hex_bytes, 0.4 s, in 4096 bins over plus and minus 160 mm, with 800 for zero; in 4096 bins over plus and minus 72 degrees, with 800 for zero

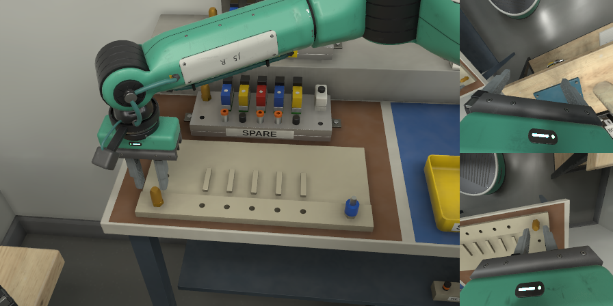R -155 578 505, 0 100 0, -99 0 11, 28. L -243 416 134, 0 100 0, -66 0 -75, 110. Base. Camera 636, -4 72 70, 100 5 0

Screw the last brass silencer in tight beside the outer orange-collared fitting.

7F37F1938800800800BDE800800800800800800000800800800
